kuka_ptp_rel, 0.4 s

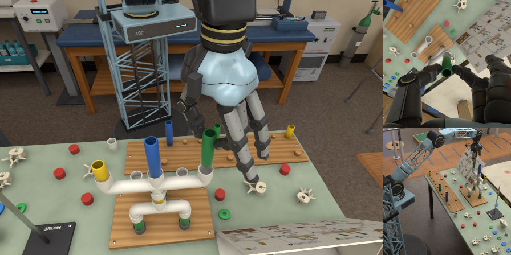R joints 13 49 5 56 -4 75 -31, 909 -170 1114, 1 -1 -100, 93 38 0, 21, tips 0 -24 176, 30 95 177, 0 20 178, -30 103 174. Torso joints 536. Base. Camera 1156 -356 1421, -63 37 -69, 49 87 2

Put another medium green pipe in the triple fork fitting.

PTP_REL {A1 -0.01, A2 0.41, A3 -0.02, A4 0.35, A5 -0.02, A6 -0.75, A7 0.03}
GRIP(6.6)
